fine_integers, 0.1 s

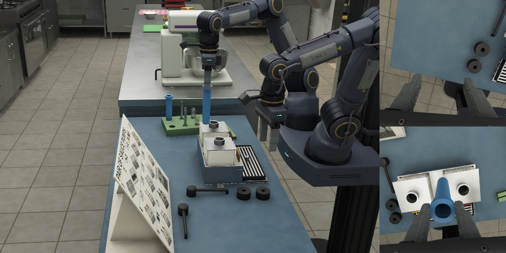R 477 -13 327, 0 0 -100, -7 -100 0, 33. L 341 353 271, 0 0 -100, 17 -98 0, 58. Base. Camera 668 1473 820, -8 -91 -40, -100 8 1
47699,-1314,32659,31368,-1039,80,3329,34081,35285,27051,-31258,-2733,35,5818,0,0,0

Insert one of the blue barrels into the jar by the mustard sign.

45639,4064,33451,31457,-462,118,2298,34071,35282,27053,-31260,-2732,28,5818,2,0,3
